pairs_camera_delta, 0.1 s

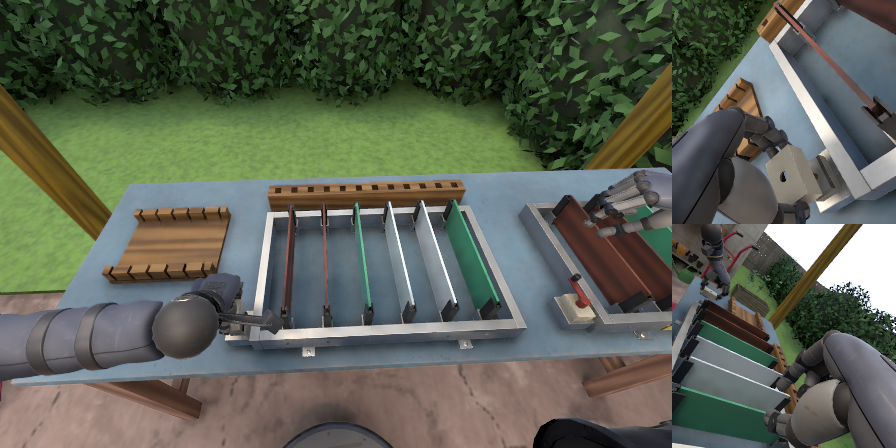R 450 4 500, -49 47 74, -84 -48 -25, 10, tips 15 29 125, 15 65 125, 6 43 74, -10 41 66, -21 39 60. L -207 173 574, -18 65 74, 4 76 -65, 48, tips 15 -14 124, 23 -77 125, 6 -77 125, -10 -43 56, -22 -42 51. Base. Camera 660, 0 -65 -76

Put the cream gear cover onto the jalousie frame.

R: position x=+0 y=+0 z=-1 grip=-1 thumb thumb_x=+0 thumb_y=+1 thumb_z=-1 index index_x=+0 index_y=-1 index_z=+0 middle middle_x=+0 middle_y=+0 middle_z=+0 ring ring_x=+0 ring_y=+0 ring_z=+0 little little_x=+0 little_y=+0 little_z=+0 | L: position x=+0 y=+1 z=+1 rotation rx=+0.1 ry=+0.0 rz=+0.0 grip=-14 thumb thumb_x=+1 thumb_y=-19 thumb_z=-3 index index_x=-1 index_y=+9 index_z=-1 middle middle_x=-1 middle_y=+10 middle_z=-2 ring ring_x=+0 ring_y=+1 ring_z=+0 little little_x=+1 little_y=+0 little_z=+1
